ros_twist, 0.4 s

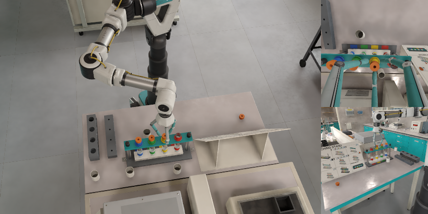R 605 -257 199, 2 0 -100, 70 71 2, 42, tips 0 -27 199, 23 13 199, -24 14 199. Base. Camera 1296 -630 1624, -50 25 -83, 44 90 1

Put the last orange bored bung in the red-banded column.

twist: {linear: {x: -0.001, y: 0.007, z: 0.056}, angular: {x: 0.00, y: 0.00, z: 0.00}}
gripper: {position: 0.045}
thumb: {thumb_x: 0.000, thumb_y: -0.005, thumb_z: 0.000}
index: {index_x: 0.005, index_y: 0.003, index_z: 0.000}
middle: {middle_x: 0.000, middle_y: 0.000, middle_z: 0.000}
cmd_vel: {linear: {x: 0.000, y: 0.000}, angular: {z: 0.000}}
